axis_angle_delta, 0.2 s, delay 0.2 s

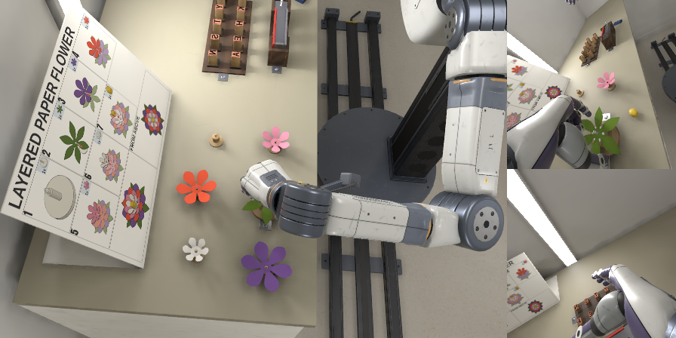R 458 0 260, 37 70 -61, 77 -59 -22, 96, tips 15 -12 123, 21 106 124, 4 106 125, -13 107 122, -28 104 102. L 410 468 53, 3 -3 -100, -50 86 -4, 49, tips 15 -3 124, 15 -91 125, 6 -44 74, -10 -40 66, -22 -39 60. Camera 446 832 856, 0 -46 -89, -100 -7 4

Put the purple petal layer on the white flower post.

right position: 0.0 0.0 0.0
left position: 0.0 0.6 2.4; rotation: 0.50 -0.78 0.37 0.6; thumb: 0.0 0.0 0.0; index: 0.0 0.0 0.0; middle: 0.0 0.0 0.0; ring: 0.0 0.0 0.0; little: 0.0 0.0 0.0
